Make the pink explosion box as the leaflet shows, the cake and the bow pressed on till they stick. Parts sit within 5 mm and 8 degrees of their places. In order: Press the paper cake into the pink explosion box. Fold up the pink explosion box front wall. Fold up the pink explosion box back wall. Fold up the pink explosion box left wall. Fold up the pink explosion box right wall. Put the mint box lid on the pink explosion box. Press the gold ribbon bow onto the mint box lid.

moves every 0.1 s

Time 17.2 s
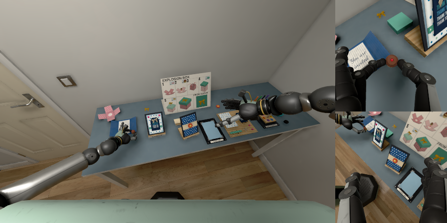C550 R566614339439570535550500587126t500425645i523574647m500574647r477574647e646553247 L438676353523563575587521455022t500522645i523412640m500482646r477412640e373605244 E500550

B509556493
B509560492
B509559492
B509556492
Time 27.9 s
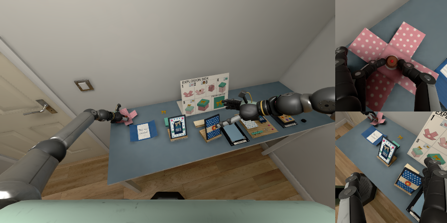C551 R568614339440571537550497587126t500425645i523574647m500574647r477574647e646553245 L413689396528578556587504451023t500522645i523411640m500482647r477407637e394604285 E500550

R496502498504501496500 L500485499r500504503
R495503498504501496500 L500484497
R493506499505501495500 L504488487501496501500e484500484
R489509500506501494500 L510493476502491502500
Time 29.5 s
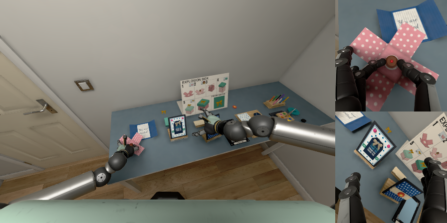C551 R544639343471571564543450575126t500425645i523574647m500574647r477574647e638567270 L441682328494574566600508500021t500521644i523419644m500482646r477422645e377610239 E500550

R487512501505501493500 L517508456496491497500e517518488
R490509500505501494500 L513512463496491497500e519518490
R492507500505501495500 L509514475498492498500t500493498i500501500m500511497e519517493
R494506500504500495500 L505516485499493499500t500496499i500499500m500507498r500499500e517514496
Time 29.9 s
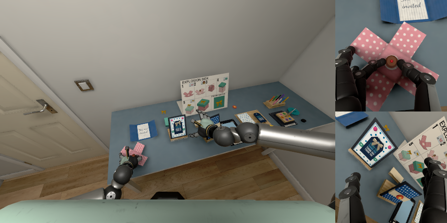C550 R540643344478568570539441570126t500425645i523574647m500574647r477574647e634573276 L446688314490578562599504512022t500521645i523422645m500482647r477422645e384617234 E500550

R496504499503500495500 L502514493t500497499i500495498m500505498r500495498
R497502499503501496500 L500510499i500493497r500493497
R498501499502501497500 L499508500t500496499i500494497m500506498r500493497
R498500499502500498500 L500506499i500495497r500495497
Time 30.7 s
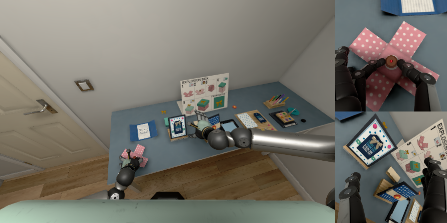C550 R539644344483566573535435567126t500425645i523574647m500574647r477574647e631577278 L446693314488578562599503514022t500521645i523413641m500481647r477413640e387620233 E500550

Li500505503m500512496r500505503
Lt500492497i500506503m500514495r500506503
Re501507495 Li500505503r500506503
Re501515489 Li500504502r500506503
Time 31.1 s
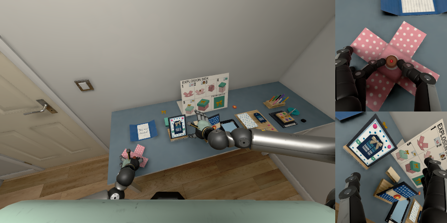C550 R539644344483566573535435567126t500425645i523574647m500574647r477574647e631578277 L446693314488578561599504514021t500521644i523420644m500482647r477416642e387620233 E500550

Re501519485 Lt500492498r500506503
Re500520485
Re499520485
Re498520484
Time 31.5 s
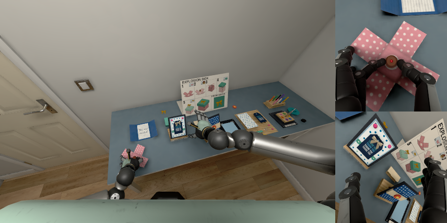C550 R539644344483566573535435567126t500425645i523574647m500574647r477574647e631587271 L446693314488578561599504514021t500521644i523421645m500482647r477417642e387620233 E500550

Re497520484
Re496521484
Re495521483
Re493521482
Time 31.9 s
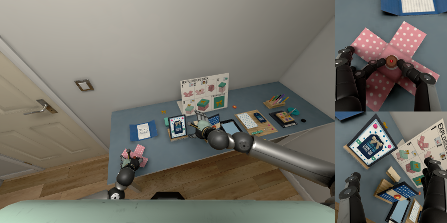C550 R539644344483566573535435567126t500425645i523574647m500574647r477574647e629596264 L446693314488578561599504514021t500521644i523421645m500482647r477417642e387620233 E500550

Re492522482
Re490524481
R500499499e488524480
Re486524479
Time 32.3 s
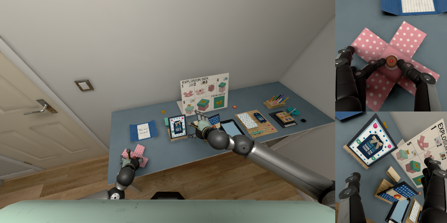C550 R539644344483566573535435567126t500425645i523574647m500574647r477574647e625606255 L446693314488578561599504514021t500521644i523421645m500482647r477417642e387620234 E500550

Re483525478
Re480526477
Re477526477
R500499499e474526477
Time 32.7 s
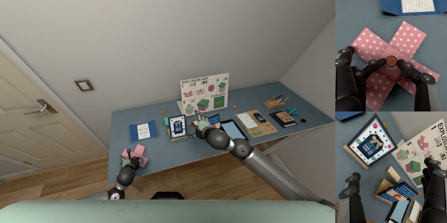C550 R539644344483566573535435567126t500425645i523574647m500574647r477574647e617617245 L446693314488578561599504514021t500521644i523421645m500482647r477417642e387620234 E500550

Re471525477
Re468524477
Re465522478
R500500499e463520479
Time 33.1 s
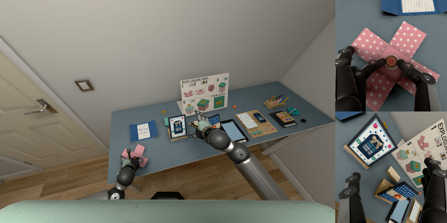C550 R539644344483566573535435567126t500425645i523574647m500574647r477574647e603628234 L446693314488578561599504514021t500521644i523421645m500482647r477417643e387620234 E500550

Re461518480
R501499499
Re490503496
hold
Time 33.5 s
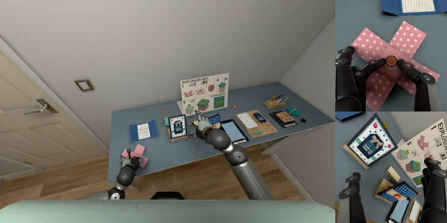C550 R539644344483566573536435567126t500425645i523574647m500574647r477574647e592633228 L446693314488578561599504514021t500521644i523421645m500482647r477417643e388620234 E500550

hold
R499498499498503503500 L500500499t500494498i500501500m500511496
R498497499497506505500 L500499499t500498499m500504499r500502501
R496496499496508507500 Lt500501500i500499500m500499500r500499500
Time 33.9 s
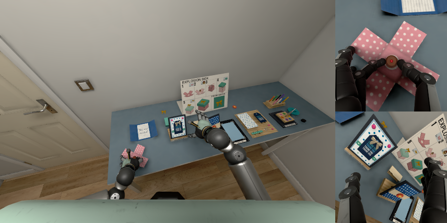C550 R539644344484568572543439567126t500425645i523574647m500574647r477574647e588634228 L446693314488578561599504514023t500522645i523422645m500481647r477417643e387620234 E500550

R495496499495509509500e463510502 L501498499i500499500r500499500
R493496500495510509500 L501497499t500501500m500499500r500501500
R492496500495510509500 L500496500t500501500r500501500
R491496500494510509500 L500493500t500503500m500498500
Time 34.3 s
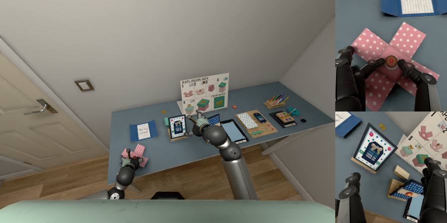C550 R536642344485571568560452564126t500425645i523574647m500574647r477574647e574638229 L446691314488578561599504514026t500523645i523421645m500479647r477418643e387620234 E500550

R489497500494511509500 L500489499t500506500i500493497m500493499r500494497
R488496501495511509500 L500484499t500509500i500486492m500490499r500489493
R489496501495511509500 L501480500t500512500i500483489m500489500r500487492
R487496501495511509500 L502477500500504499500t500513500i500486490m500488500r500488492e489490505
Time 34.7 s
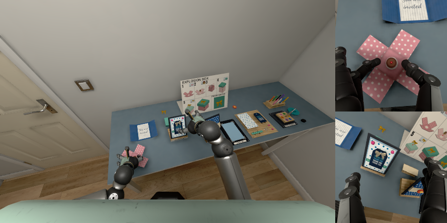C550 R530641345486575565576467555126t500425645i523574647m500574647r477574647e570639234 L447684314489578561599503513046t500533645i523406636m500469647r477406636e386619234 E500550

R487496502495511509500 L503475501499508499500t500513500i500490492m500488500r500491493e479481505
R486497502495511509500 L507472503499512499500t500513500i500494495m500488500r500494495e476476504
R485496502495511509500 L512470504499515499500t500513500m500488500e475474504
R487496502495511508500 L517472504500517498500t500513500i500498498m500489500e478475504
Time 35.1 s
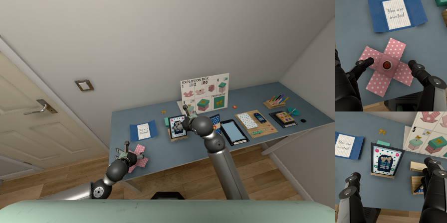C550 R524640346487578561588482543126t500425645i523574647m500574647r477574647e570638241 L451672316502579561600502494075t500547645i523399630m500455647r477398630e377610236 E500550

R487496502495512508500 L520475505501517498500t500512500m500489500r500499499e483479506
R487496502495512508500 L523479505501517498500t500513500i500499499m500489500
R488496502494511508500 L526482506501517497500t500512500m500488500
R489497502494511508500 L526485506501517497500t500512500m500488500
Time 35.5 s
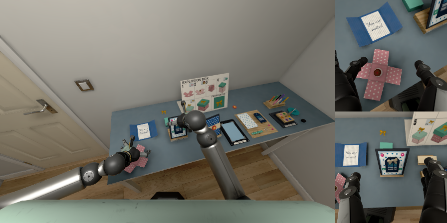C551 R518638347488582556596496527126t500425645i523574647m500574647r477574647e567638249 L461663318520578560595500468103t500561645i523398629m500441647r477398629e372604239 E500550

R489497502495512508500 L526488505502517497500t500512500m500489500
R490497502495512508500 L527490505502517496500t500512500m500489500
R491497502495512508500 L527493506502517495500t500507500m500491499e502500517
R492498501495512508500 L525496506502517494500m500495500
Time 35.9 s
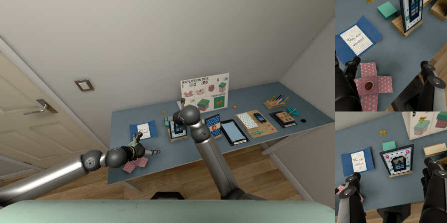C551 R513638348488585552599509508126t500425645i523574647m500574647r477574647e563637255 L473659321539574555583496445126t500573645i523397629m500427646r477398629e373604246 E500550

R493499501495512507500 L523499505503516494500t500503500m500498500
R495500501495511506500 L520501504504515494500
R497500500496511506500 L517504503504515494500
R498500499497510505500 L511506502504513494500
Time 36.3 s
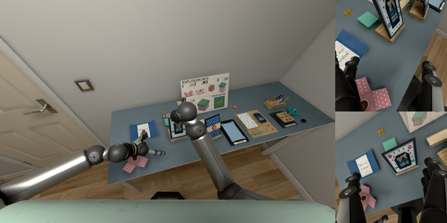C551 R511638349488587548598518490126t500425645i523574647m500574647r477574647e561636258 L481660323557567547568493427126t500576645i523397629m500426647r477398629e374604248 E500550

R499501500497508504500 L507507501504511495500
R500501500497506504500 L504507500504508497500
R500500499498505503500 L502505499503505498500
L501503499502503498500
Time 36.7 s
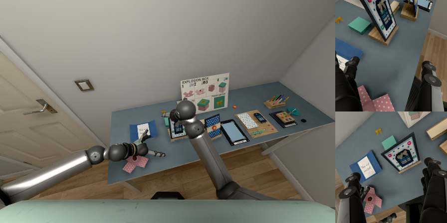C551 R510638349489588545596522481126t500425645i523574647m500574647r477574647e560635260 L483663323565562544559494420126t500576645i523397629m500426647r477398629e374605248 E500550

L501500499501501499500
hold
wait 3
R502500499 L502500499
R503500499
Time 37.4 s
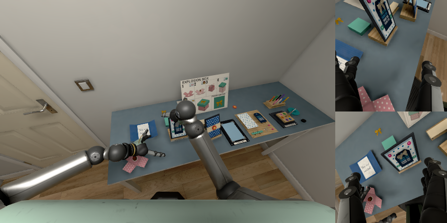C551 R511638349489588545596522481126t500425645i523574647m500574647r477574647e560635260 L483663323566561544559494420126t500576645i523397629m500426647r477398629e374605248 E500550

hold
hold
hold
B500500503
B500500511
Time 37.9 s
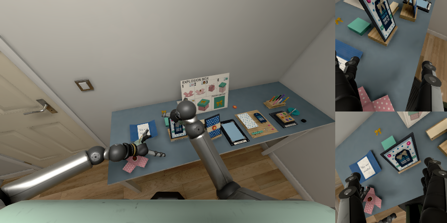C551 R511639349489588545596522481126t500425645i523574647m500574647r477574647e560636260 L483663323566561544559494420126t500576645i523397629m500426647r477398629e374605248 E500550

L501499498 B500500522
L501499498 B500500533
B500500544
B500500553
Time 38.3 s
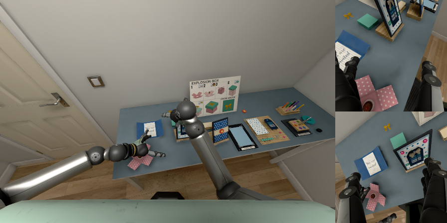C551 R511639349488588545596522481126t500425645i523574647m500574647r477574647e560636259 L483663323566561544559494420126t500576645i523397629m500426647r477398629e374605248 E500550

B500500561
B500500568
B500499573
B500499576
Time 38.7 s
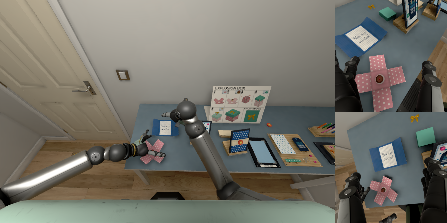C551 R511639349489588545596522481126t500425645i523574647m500574647r477574647e560635259 L483663323566561544559494420126t500576645i523397629m500426647r477398629e374605248 E500550

B500500577
B500500576
B500500574
B500499570
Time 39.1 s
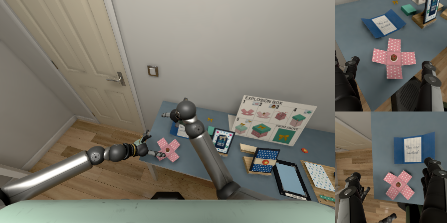C551 R511639349489588545596522481126t500425645i523574647m500574647r477574647e560636260 L483663323566561544559494420126t500576645i523397629m500426647r477398629e375605248 E500550

B500500564
B500500556
B500500548
R501499499 B500499538
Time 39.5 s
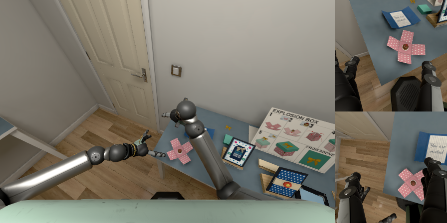C551 R511639349489588545596522481126t500425645i523574647m500574647r477574647e560636260 L483663323566561544559494420126t500576645i523397629m500426647r477398629e375605248 E500550

B500500527
B500500515
hold
hold
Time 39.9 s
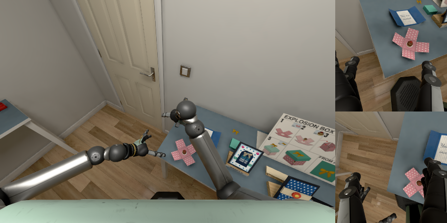C551 R511638349489588545596522481126t500425645i523574647m500574647r477574647e560635260 L483663323566561544559494420126t500576645i523397629m500426647r477398629e375605248 E500550

hold
hold
hold
R505509497499504503500 L504502497502502499500
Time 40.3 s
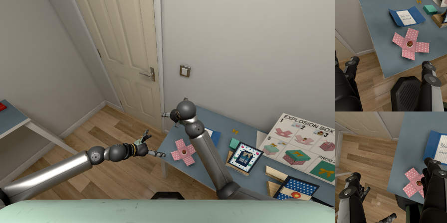C551 R511639349488588545595523480126t500425645i523574647m500574647r477574647e560636260 L483663323566561544559494419126t500576645i523397629m500426647r477398629e374605248 E500550

R510520495498508505500 L507505494503504498500
R515532491496512506500 L509507493503504498500
R519540487495514507500 L510508493503504497500
R519541483493515507500 L513511491504505497500
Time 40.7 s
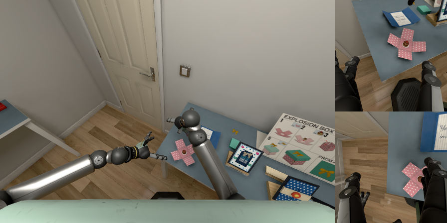C551 R518654345488590541587529461126t500425645i523574647m500574647r477574647e563638250 L487667321571556542553496415126t500576645i523397629m500426647r477398629e376607246 E500550

R517539481491515506500 L516515488505505496500
R515534481490514504500 L517518487505505496500
R514530481490514502500 L517517488505505496500
R513527482490514501500 L515516490504504496500
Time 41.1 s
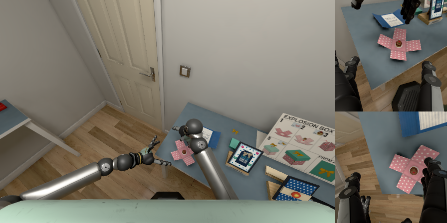C550 R524669337491595529575526439126t500425645i523574647m500574647r477574647e563639241 L494674316578548540546500411126t500576645i523397629m500426647r477398629e381613244 E500550

R512524483489514501500 L513516491504503497500
R511521483489514500500 L511515492505503497500
R509518483489514500500 L510515492504504496500
R507514485489514499500 L507512494503503497500
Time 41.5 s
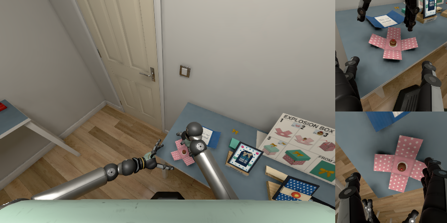C550 R528678329495599515559515421126t500425645i523574647m500574647r477574647e564639240 L498681313582542539542503409126t500576645i523397629m500426647r477398629e385617242 E500550

R505511488490514499500 L504509496503502498500
R505508491491513498500 L503509497503502498500
R503505494493511498500 L502508498503502498500
R502502497495508499500 L502504499
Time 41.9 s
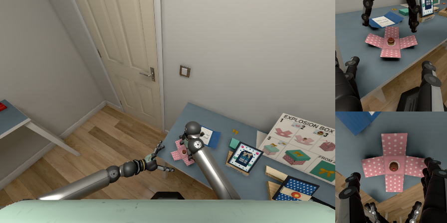C551 R530682326500600503544503410126t500425645i523574647m500574647r477574647e565639243 L499685313584538539539506408126t500576645i523397629m500426647r477398629e388619242 E500550

R501501498496506500500
R500500498498503500500
hold
R501499499
R501499499500500500500
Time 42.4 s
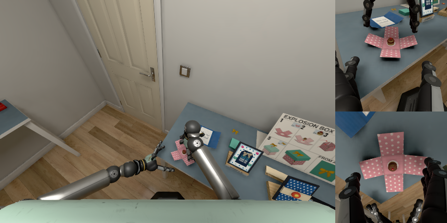C551 R530682326500600500540500408126t500425645i523574647m500574647r477574647e565638245 L500685313584538539539506408126t500576645i523397629m500426647r477398629e388620242 E500550

hold
Rt500495498i500505498m500505498r500505498
Rt500486491i500515492m500515492r500515492
Rt500478485i500522487m500522487r500522487
Rt500477482i500522486m500522486r500522486
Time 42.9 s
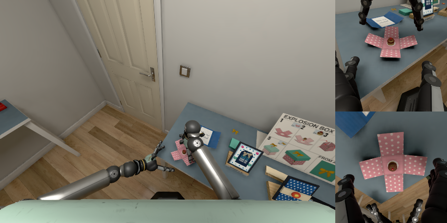C551 R530682326500600500540500408126t500410636i523591638m500591638r477591638e565638245 L500685313584538539539506408126t500576645i523397629m500426647r477398629e388620242 E500550

Ri500516488m500516488r500516488
hold
hold
hold
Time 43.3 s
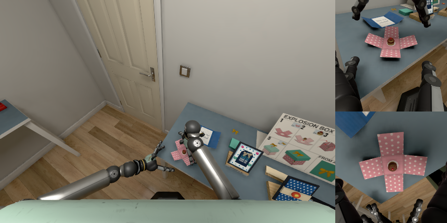C551 R530682326500600500540500408126t500398626i523602629m500602629r477602629e565638245 L500685313584538539539506408126t500576645i523397629m500426647r477398629e388620242 E500550

R498512497
R496524494
R496525494500500500500
R497523496e496500499
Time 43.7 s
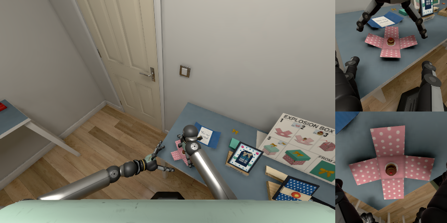C550 R528691324500600500540500408126t500397625i523602628m500602628r477602628e563639243 L500685313584538539540506408126t500576645i523397629m500426647r477398629e388620242 E500550

R499521498
R501518499
R501510499
hold
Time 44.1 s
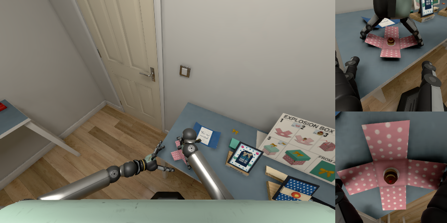C551 R528698324500600500540500408126t500397625i523602628m500602628r477602628e561639242 L500685313584538539539506408126t500576645i523397629m500426647r477398629e388620242 E500550

hold
Rt500503502i500498501m500498501r500498501
R501498499t500506506i500494504m500494504r500494504
R501497499t500509508i500491505m500491505r500491505
R500496499t500511510i500490507m500490507r500490507
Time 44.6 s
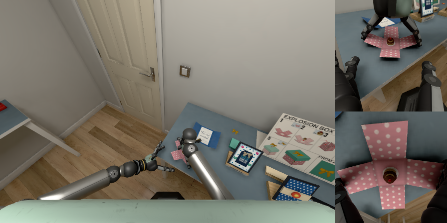C550 R528697324500600500540500408126t500401629i523596633m500596633r477596633e561639242 L500685313584538539539506408126t500576645i523397629m500426647r477398629e388620242 E500550

R500496499t500504502i500501500m500501500r500501500
R501498499t500507504i500500501m500500501r500500501
R501498499t500510506i500497502m500497502r500497502
R501496499t500507504r500495503
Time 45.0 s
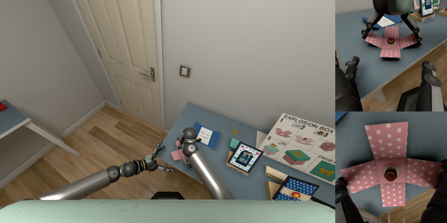C551 R528695324500600500540500408126t500406632i523596633m500596633r477596633e562639242 L500685313584538539540506408126t500576645i523397629m500426647r477398629e388620242 E500550

R501496499
R501497498t500505503i500496502m500496502r500496502
R501497499t500505503i500496502m500496502r500496502
R501497499t500506504i500496502m500496502
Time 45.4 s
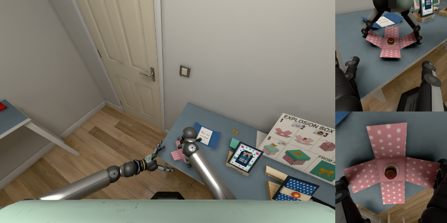C550 R528694324500600500540500408126t500409634i523592635m500592635r477592635e563639243 L500685313584538539539506408126t500576645i523397629m500426647r477398629e388620242 E500550

R500496499t500507505i500496502m500496502r500496502
R500496499t500509506i500494503m500494503r500494503
R501497499
R501497499i500495503m500495503r500495503
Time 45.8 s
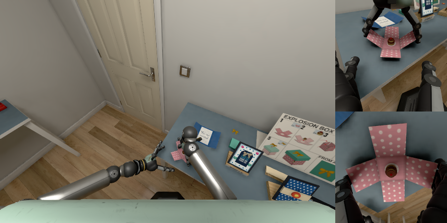C550 R528692324500600500540500408126t500414637i523587637m500587637r477587637e564639243 L500685313584538539539506408126t500576645i523397629m500426647r477398629e388620242 E500550

R501497499t500506503i500496502m500496502r500496502
R501496499t500506503i500496502m500496502r500496502
R501496499t500505503i500496502m500496502r500496502
R500496499t500504503i500498502m500498502r500498502
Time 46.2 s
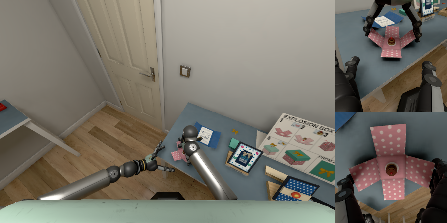C551 R528691324500600500540500408126t500418640i523583640m500583640r477583640e564639243 L500685313584538539539506408126t500576645i523397629m500426647r477398629e388620242 E500550

R500496499t500504502i500498501m500498501r500498501
R501496499t500505503i500497502m500497502r500497502
R501496500t500505503
R500496500i500497502m500497502r500497502
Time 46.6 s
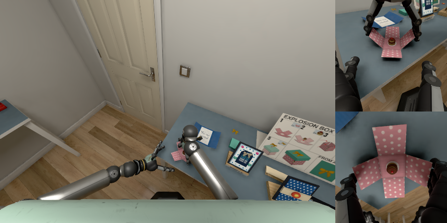C550 R528689324500600500540500408126t500422642i523581641m500581641r477581641e565639244 L500685313584538539539506408126t500576645i523397629m500426647r477398629e388620242 E500550

R500496499t500505503i500496502m500496502r500496502
R501496499t500506502i500496502m500496502r500496502
R501496499t500506502i500496502m500496502r500496502
R501496499t500505502i500496502m500496502r500496502
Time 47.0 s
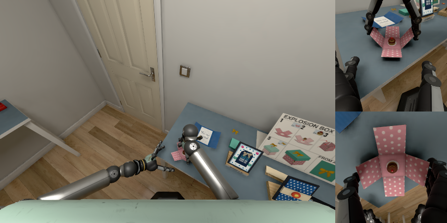C551 R528688324500600500540500408126t500427645i523577643m500577643r477577643e565638244 L500685313584538539539506408126t500576645i523397629m500426647r477398629e388620242 E500550

Rt500512505i500489506m500489506r500489506
Rt500512505
Rt500511504i500491505m500491505r500491505
Rt500510501i500492502m500492502r500492502
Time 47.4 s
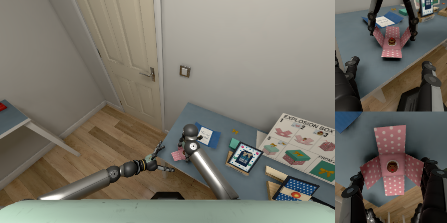C550 R528687324500600500540500408112t500437649i523567649m500567649r477567649e566638245 L500685313584538539539506408126t500576645i523397629m500426647r477398629e388620242 E500550

hold
Rt500506500
Rt500505500i500498500m500498500r500498500
Rt500505500i500497500m500497500r500497500
